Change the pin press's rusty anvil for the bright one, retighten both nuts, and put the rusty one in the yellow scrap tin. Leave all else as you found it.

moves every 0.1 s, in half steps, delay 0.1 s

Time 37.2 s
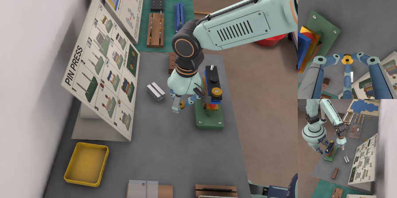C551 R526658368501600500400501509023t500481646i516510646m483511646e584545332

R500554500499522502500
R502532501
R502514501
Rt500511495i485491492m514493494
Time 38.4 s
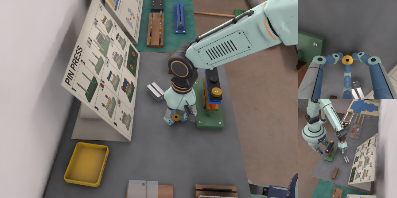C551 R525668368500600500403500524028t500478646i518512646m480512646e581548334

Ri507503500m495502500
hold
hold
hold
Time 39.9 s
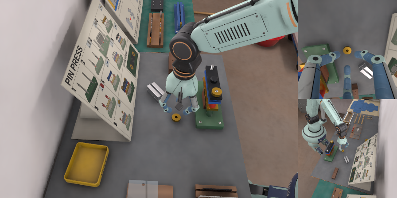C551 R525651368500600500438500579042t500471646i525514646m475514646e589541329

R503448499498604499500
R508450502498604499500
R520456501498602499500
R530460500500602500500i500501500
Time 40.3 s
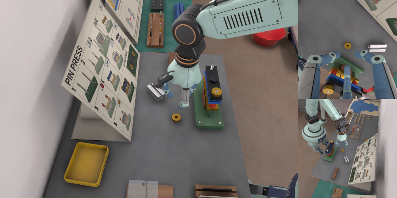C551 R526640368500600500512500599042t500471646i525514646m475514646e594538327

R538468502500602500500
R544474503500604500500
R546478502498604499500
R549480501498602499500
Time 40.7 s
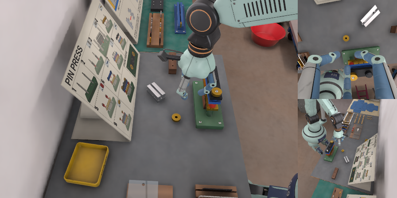C551 R535633369500600500578500562042t500471646i525515646m475514646e602534323

R551482502498604499500
R551484502500602500500
R549490501500598500500
R549498501499594497500
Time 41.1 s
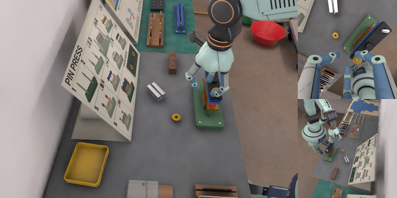C551 R546629369499600500599501489042t500471646i525515646m475514646e609531318

R536514501499564497500
R518526500500530500500
R506520501500510500500
hold
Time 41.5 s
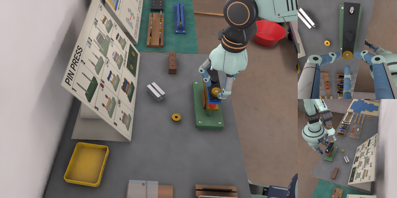C551 R553633369499600500587501451042t500471646i525515646m475514646e611531317

hold
hold
R499508502501500498500t500501500i498498499m502499500
R499514502t500506498i492495497m508496497
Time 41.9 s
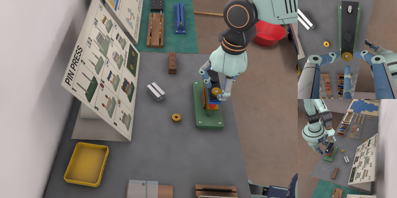C551 R553634369500600500587500450042t500471646i525515646m475514646e610531318

R499516502t500501500i498498500m502499500
R500512500t500507498i491495497m509495497
R500508500t500500501i500500501m501500501
Rt500507498i491495497m509495497
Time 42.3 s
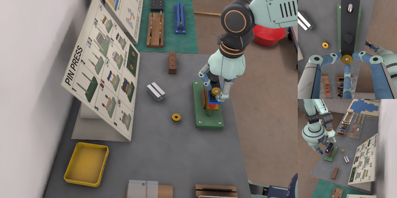C551 R553636370500600500587500450028t500477645i518511644m482511645e609531319

Rt500497502i505503502m495503502
R500500500t500501502i504502502m496502502
Rt500500501i499499500m501499500
Rt500508497i488493495m512493495
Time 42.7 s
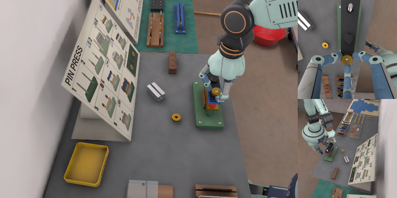C551 R553636370500600500587500450031t500477647i521512646m479512646e609531319

Rt500515493i479488490m521488490
Rt500500501i502501501m499501501
Rt500505499i495497498m506497498
Rt500512495i487492493m514492493
Rt500516492i481489489m519489489
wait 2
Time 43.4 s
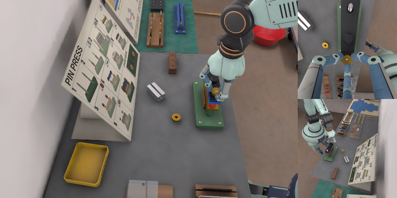C551 R553636370500600500587500450023t500480645i516510645m483510645e609531319

R500500500500498500500
R500500500500486500500
R500500500500474500500
R500500500500466500500
R500500500500460500500
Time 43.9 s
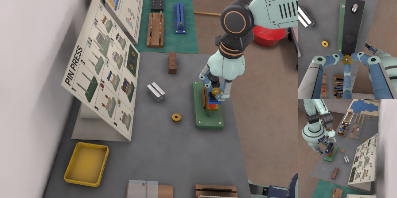C551 R553636370500600500593500462023t500480645i516510645m483510645e609531319

R500500500500450500500
R500500500500444500500
R501500498500432500500
R501500498500420500500
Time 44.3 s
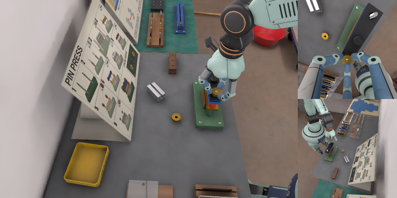C551 R552636370500600500600500501023t500480645i516510645m483510645e609531319

R500500500500406500500
R500498500500396500500
R501498498501388498500
R501500498501388498500
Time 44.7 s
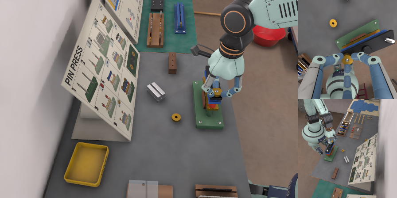C551 R552636370500600500573500568023t500480645i517510645m483510645e609531319

R501500498500392500500
R501498498500390500500
R503498499500388500500
R503500499500388500500
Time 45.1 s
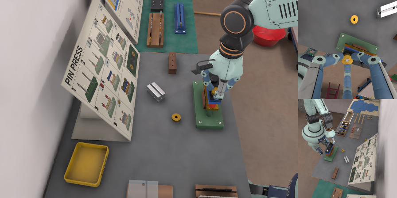C551 R552636370500600501499499600023t500480645i517510645m483510645e609531318

R503500499500390500500
R502498501501390498500
R502498501501392498500
R500500500500390500500
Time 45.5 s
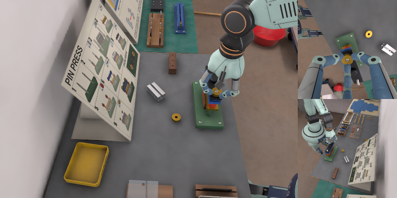C551 R552636370500600501425500566023t500480645i517510645m483510645e609531318

R502500501500388500500
R502498501501392498500
R502498501501388498500t500513494m519490489
R502500501501390498500
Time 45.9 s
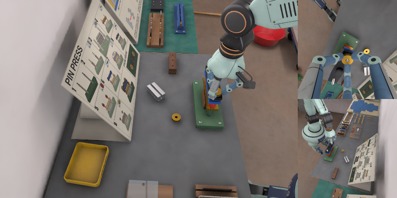C551 R552636369500600500401500489023t500480645i517510645m483510645e609531318

R502500501500390500500
R500498500500390500500
R500498500501392498500
R502500501501388498500
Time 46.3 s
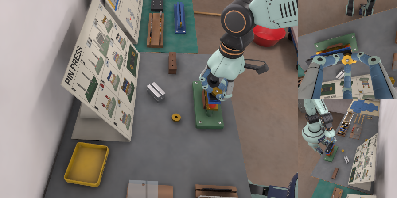C551 R552636369500600500441500419023t500480645i517510645m483510645e609531319

R502500501500388500500
R500498500500390500500
R500498500500390500500
R500500500500398500500t500510496i486491493m514492493
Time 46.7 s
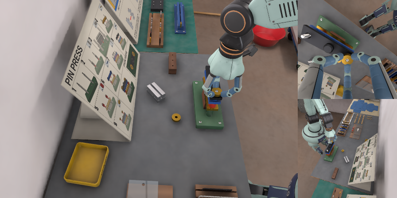C551 R552636370501600500521500402023t500480645i517510645m483510645e609531319

R502500501500432500500t500503499i495497498m505497498
R500500500500480500500t500499500i501501500m499501500
R500500500500538500500t500497500i503502500m498502500
R500500500500586500500
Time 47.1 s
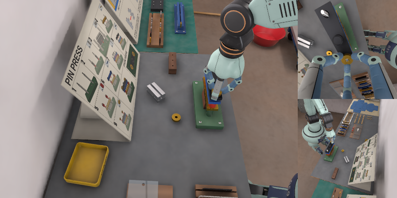C551 R552636370501600500554500416026t500478646i518511645m482511646e609531319

R500500500500608500500
R500500500500610500500
R500500500500612500500m499500500
R500500500500608500500t500499500i501501500m498500500
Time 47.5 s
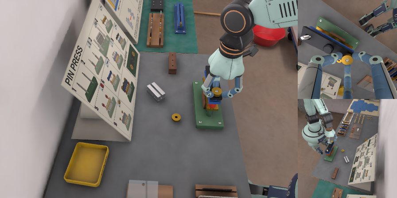C551 R553636370501600500476500403030t500477646i520512645m481512645e609531319

R500500500500608500500
R500500500500610500500t500498501i502501501m498501501
R500500500500610500500i502501501
R500500500500608500500t500498501
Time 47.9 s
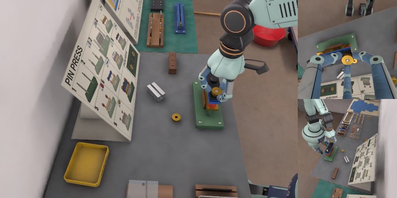C551 R553636370501600500412501452033t500475646i521513646m478513646e609531318

R500500500499610502500t500499500m499500500
R500500500499608502500i501500501m499500500
R500500500500610500500
R500500500500610500500
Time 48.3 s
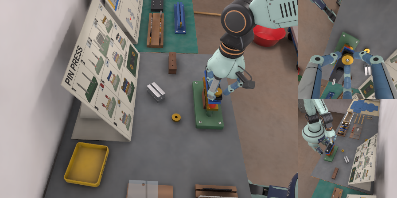C551 R553636370500600500405500532036t500474647i522513646m477513646e609531318

R500500500500612500500
R500500500500608500500
R500500500500608500500
R500500500499610502500
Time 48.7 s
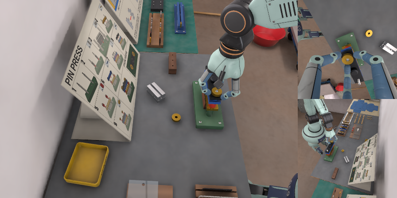C551 R553636370501600500460500592036t500474647i523513647m477513646e609531319

R500500500499612502500
R500500500500610500500
R500500500500610500500
R500500500500610500500
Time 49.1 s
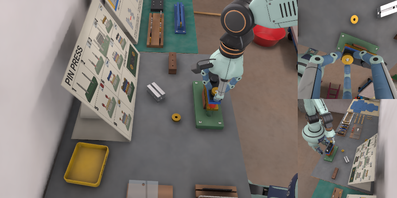C551 R553636370501600500541500591036t500474647i523513647m477513646e609531319

R500500500500610500500
R500500500500610500500
R500500500500610500500
R500500500500610500500
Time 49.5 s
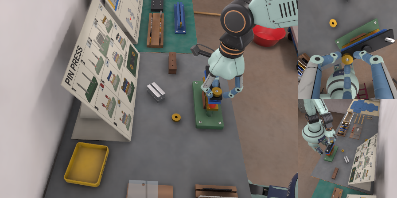C551 R553636370501600500595500531036t500474647i523513647m477513646e609531319

R500500500500612500500
R500500500500604500500t500505500i495497500m504498500
R500500500500568500500
R500500500500528500500t500505500i495497500m504498500
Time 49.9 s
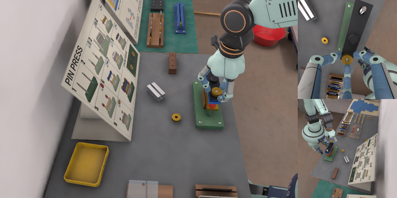C551 R553636370500600500590500455032t500476647i521512647m479512646e609531319

Rt500505500i496498500m504498500
Rt500501500i498499499m501500500
Rt500506497i491495496m507496497
Rt500511494i485491491m514492492
R500500500500492500500t500516492i480488488m518489489
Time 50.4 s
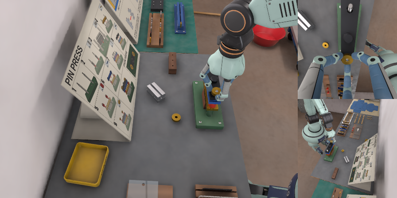C551 R552636370500600500587500450025t500479646i517510647m482511646e609531319

R500500500500454500500t500515493i481489489
R501498498500414500500t500512495i485491492m514492493
R501498498500394500500
R501498498500388500500t500514493i483489490m516492491
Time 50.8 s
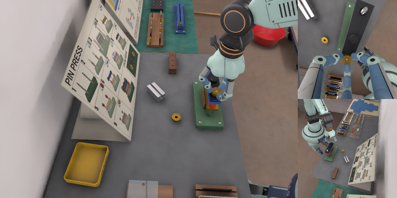C551 R553636370500600500600499492023t500480646i516510646m482509645e609531319

R501498498500392500500t500516493i481488489m518491490
R501498498500390500500t500516492i480487488m519490489
R501498498500392500500
R501498498500390500500
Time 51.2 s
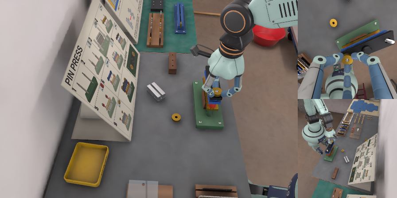C551 R552636370500600500573500568023t500480646i517510646m483510645e609531319

R501498498500390500500
R503498499500388500500
R503498499500388500500
R503498499500388500500
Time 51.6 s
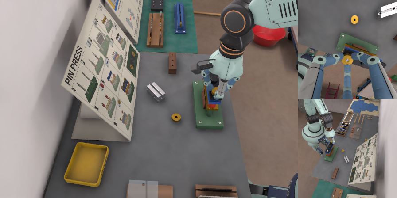C551 R552636370500600500498500600023t500480646i517510646m483510645e609531318

R502498501501390498500
R502498501501390498500
R500498500500392500500
R502498501500388500500
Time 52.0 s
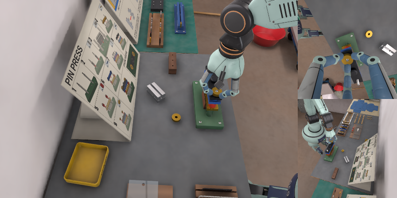C551 R552636370500600500425500566023t500480646i517510646m483510645e609531318

R502498501500390500500
R502498501501392498500
R502498501501388498500
R500498500500390500500
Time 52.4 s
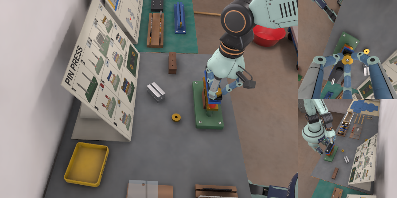C551 R552636370501600500401501489023t500481646i517510646m483510645e609531318

R500498500500388500500
R502498501500390500500
R500498500500388500500
R500498500502390501500
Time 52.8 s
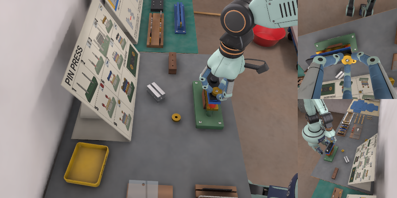C551 R552636370500600500442500418023t500481646i517510646m483510645e609531319

R500498500502390501500
R500498500501392498500
R500498500501392498500
R500498500500398500500t500512495i484490491m515492493
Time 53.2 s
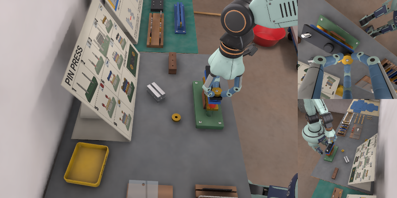C551 R552636370501600500521500402023t500480646i517510646m483510645e609531319

R500498500500430500500t500504499i494496498m505497498
R500498500500480500500t500499500i501500500m499500500
R500500500500540500500t500497500i503501500m498502500
R500500500500588500500t500496499i503502499m497502499
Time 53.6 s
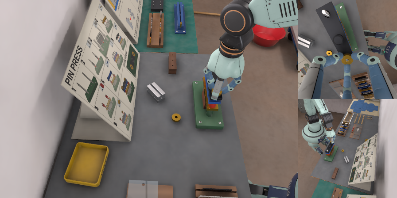C551 R552636370501600500554500416026t500479646i518510647m481511646e609531319

R500500500500606500500
R500500500500610500500t500499500
R500500500500610500500t500499501i503501501m499500501
R500500500500610500500t500499501m499501501
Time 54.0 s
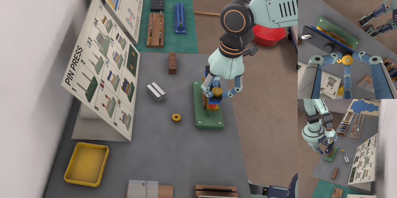C551 R553636370501600500478500402032t500476646i520512646m479512645e609531319

R500500500500612500500m499501501
R500500500500612500500t500499500i501501500
R500500500500610500500
R500500500500610500500t500499500
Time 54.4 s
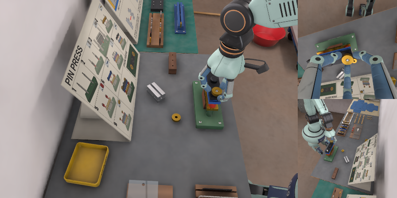C551 R553636370501600500413501451035t500474646i522513647m478513646e609531319

R500500500500608500500m499500500
R500500500499610502500
R500500500501608503500
R500500500500610500500
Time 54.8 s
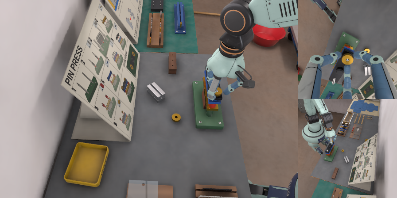C551 R552636370500600500405500531036t500474646i523513647m477513646e609531318

R500500500500612500500
R500500500500610500500
R501500498500608500500
R500500500499612502500
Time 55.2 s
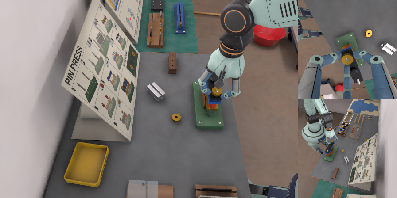C551 R553636370501600500460500592036t500474646i523513647m477513646e609531318

R500500500499608502500
R500500500500610500500
R500500500500610500500
R500500500500610500500
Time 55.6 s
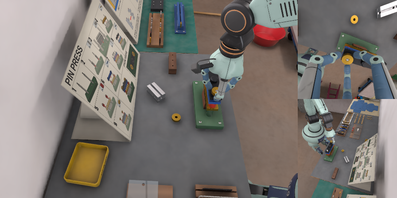C551 R552636369501600500540500592036t500474646i523513647m477513646e609531318

R500500500500612500500
R500500500500610500500
R500500500500608500500
R500500500500610500500
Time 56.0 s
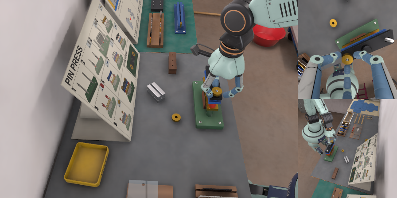C551 R553636370501600500595499531036t500474646i523513647m477513646e609531318

R500500500500610500500
R500500500500602500500t500505500i496497500m504498500
R500500500500566500500
R500500500502526501500t500505500i496497500
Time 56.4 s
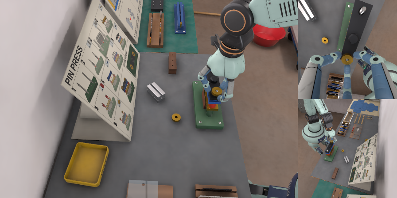C551 R552636370501600500590499456032t500476647i521512647m479512646e609531319

R500500500502508501500t500505500i495497500m504498500
R500500500500502500500t500501500
Rt500503499i496498498m503499499
Rt500510496i488493494m510494495
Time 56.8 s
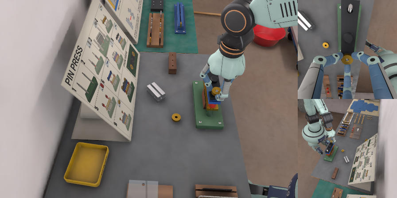C551 R552636370500600500587500450026t500479647i518510647m481511647e609531318

R501500498500492500500t500516492i481489488m518489489
R501500498500454500500t500518491i479488487m520488488
R500500500500412500500
R500498500500392500500
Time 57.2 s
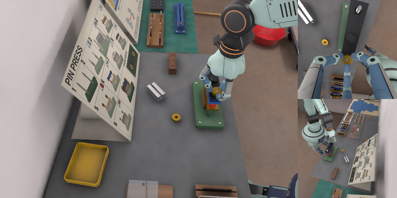C551 R552636370500600500598500482023t500480646i516510646m482509646e609531318

R501498498501390498500t500516492
R501498498501390498500m520490489
R501498498500390500500
R503498499500390500500
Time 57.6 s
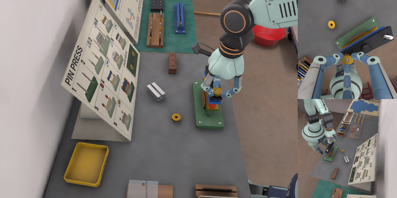C551 R552636370500600500579499561023t500481646i516510646m483510646e609531318

R503498499500388500500
R503498499500390500500
R502498501500390500500
R502498501501388498500
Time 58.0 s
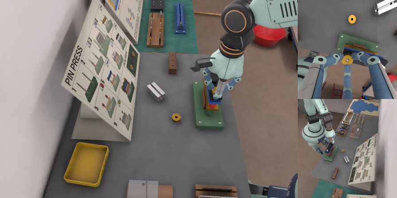C551 R552636370500600500509500600023t500481646i517510646m483510645e609531318

R502498501501388498500
R502498501501390498500
R502498501500390500500i480487488m519489489
R502498501500390500500
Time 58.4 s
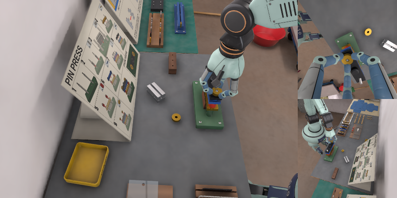C551 R552636369500600500431500573023t500481646i517510646m483510646e609531318

R502498501500390500500
R500498500501392498500
R500500500501390498500
R502500501500390500500
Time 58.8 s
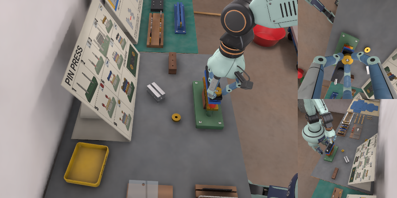C551 R552636369500600500400500497023t500481646i517510646m483510646e609531318

R502498501500390500500
R500498500501390498500
R500498500501392498500
R500498500500388500500
